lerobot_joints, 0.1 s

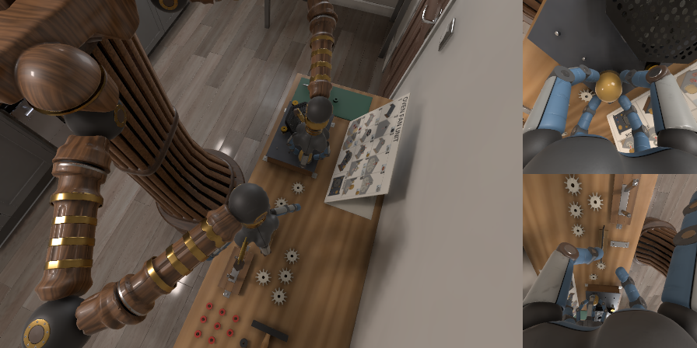R joints 80 85 -86 131 89 -97 -81, 494 -381 1136, 0 0 -100, -67 75 0, 40, tips 0 -30 179, 144 0 159, 0 30 179, -146 0 157. L joints 23 90 -110 104 -95 71 165, 612 1 977, 0 0 -100, 11 99 0, 58, tips 0 38 179, 39 0 179, 0 -39 179, -38 1 178. Torso joints 435. Base. Camera 564 -538 1938, -10 39 -91, 98 22 -2
{"right_j1.pos": 80.0, "right_j2.pos": 84.6, "right_j3.pos": -85.7, "right_j4.pos": 131.3, "right_j5.pos": 88.6, "right_j6.pos": -96.6, "right_j7.pos": -80.7, "right_grip.pos": 21, "right_thumb_x.pos": 0.0, "right_thumb_y.pos": -29.9, "right_thumb_z.pos": 178.8, "right_index_x.pos": 144.2, "right_index_y.pos": 0.0, "right_index_z.pos": 159.3, "right_middle_x.pos": 0.3, "right_middle_y.pos": 30.0, "right_middle_z.pos": 179.0, "right_ring_x.pos": -146.4, "right_ring_y.pos": 0.0, "right_ring_z.pos": 157.0, "left_j1.pos": 23.1, "left_j2.pos": 90.4, "left_j3.pos": -109.8, "left_j4.pos": 103.6, "left_j5.pos": -94.6, "left_j6.pos": 70.6, "left_j7.pos": 165.0, "left_grip.pos": 29, "left_thumb_x.pos": 0.0, "left_thumb_y.pos": 38.5, "left_thumb_z.pos": 179.3, "left_index_x.pos": 39.0, "left_index_y.pos": -0.1, "left_index_z.pos": 178.6, "left_middle_x.pos": 0.4, "left_middle_y.pos": -38.6, "left_middle_z.pos": 178.7, "left_ring_x.pos": -38.4, "left_ring_y.pos": 0.5, "left_ring_z.pos": 178.3, "t1.pos": 435.1, "forward.pos": 0.0, "left.pos": 0.0, "turn_left.pos": 0.0}

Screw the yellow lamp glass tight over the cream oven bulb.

{"right_j1.pos": 80.0, "right_j2.pos": 84.6, "right_j3.pos": -85.7, "right_j4.pos": 131.3, "right_j5.pos": 88.6, "right_j6.pos": -96.6, "right_j7.pos": -80.7, "right_grip.pos": 21, "right_thumb_x.pos": 0.0, "right_thumb_y.pos": -30.0, "right_thumb_z.pos": 178.8, "right_index_x.pos": 146.7, "right_index_y.pos": 0.0, "right_index_z.pos": 156.9, "right_middle_x.pos": 0.3, "right_middle_y.pos": 29.8, "right_middle_z.pos": 179.1, "right_ring_x.pos": -146.5, "right_ring_y.pos": 0.0, "right_ring_z.pos": 156.9, "left_j1.pos": 23.0, "left_j2.pos": 90.4, "left_j3.pos": -109.8, "left_j4.pos": 103.5, "left_j5.pos": -94.5, "left_j6.pos": 70.6, "left_j7.pos": 164.6, "left_grip.pos": 28, "left_thumb_x.pos": 0.0, "left_thumb_y.pos": 35.5, "left_thumb_z.pos": 178.3, "left_index_x.pos": 37.1, "left_index_y.pos": -0.1, "left_index_z.pos": 178.6, "left_middle_x.pos": 0.3, "left_middle_y.pos": -36.6, "left_middle_z.pos": 178.7, "left_ring_x.pos": -37.5, "left_ring_y.pos": -0.5, "left_ring_z.pos": 178.3, "t1.pos": 435.1, "forward.pos": 0.0, "left.pos": 0.0, "turn_left.pos": 0.0}
